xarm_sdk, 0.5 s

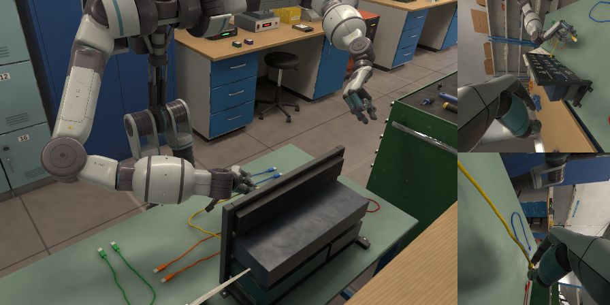R 484 72 851, 30 74 -60, -91 41 4, 0, tips 21 43 153, 25 72 155, 9 56 79. L 666 399 1124, 76 -4 -64, 0 100 -6, 12, tips 22 -35 153, 23 -81 155, 9 -54 93. Base. Camera 1205 -675 1710, -63 54 -57, 63 78 4
right.set_servo_cartesian([483.8, 71.9, 850.6, 175.9, 52.8, -117.2])
right.set_gripper_position(1)
right.move_thumb(20.8, 43.4, 153.0)
right.move_index(24.6, 72.4, 155.3)
right.move_middle(8.8, 55.7, 78.8)
left.set_servo_cartesian([665.6, 399.5, 1124.0, -175.1, 49.7, -176.4])
left.set_gripper_position(89)
left.move_thumb(21.6, -34.9, 152.9)
left.move_index(23.2, -81.1, 154.9)
left.move_middle(8.8, -54.3, 92.7)
base.move(0.0, 0.0, 0.0)

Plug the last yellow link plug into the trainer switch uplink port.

right.set_servo_cartesian([522.0, -30.2, 893.7, 175.4, 52.4, -146.0])
right.set_gripper_position(0)
right.move_thumb(22.8, 58.0, 148.5)
right.move_index(26.5, 56.9, 149.8)
right.move_middle(8.8, 55.2, 79.0)
left.set_servo_cartesian([666.1, 399.9, 1122.6, -175.2, 49.6, -176.5])
left.set_gripper_position(92)
left.move_thumb(21.6, -34.7, 152.9)
left.move_index(23.5, -81.3, 155.0)
left.move_middle(8.0, -54.0, 92.5)
base.move(0.1, 0.1, 0.0)
